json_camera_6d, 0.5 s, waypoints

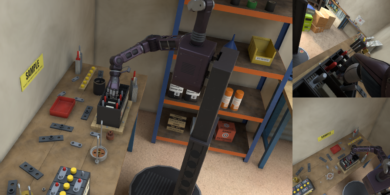R -179 -8 1753, -13 79 60, 1 60 -80, 0, tips 10 36 104, 18 42 105, 3 44 106, -10 43 102, -23 44 92. Base. Camera 2011, 13 -79 -59
{"arm": {"position": [-0.179, -0.008, 1.753], "rotation": [0.991, 0.099, 0.087, 0.009, 0.604, -0.797], "gripper": 0.000, "thumb": [0.010, 0.036, 0.104], "index": [0.018, 0.042, 0.105], "middle": [0.003, 0.044, 0.106], "ring": [-0.010, 0.043, 0.102], "little": [-0.023, 0.044, 0.092]}, "base": [0.000, 0.000, 0.000]}

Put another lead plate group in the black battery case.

{"arm": {"position": [-0.165, -0.058, 1.738], "rotation": [0.984, 0.179, -0.018, -0.121, 0.586, -0.801], "gripper": 0.027, "thumb": [0.012, 0.019, 0.104], "index": [0.018, 0.060, 0.105], "middle": [0.003, 0.060, 0.105], "ring": [-0.010, 0.060, 0.102], "little": [-0.023, 0.060, 0.092]}, "base": [0.000, 0.000, 0.000]}
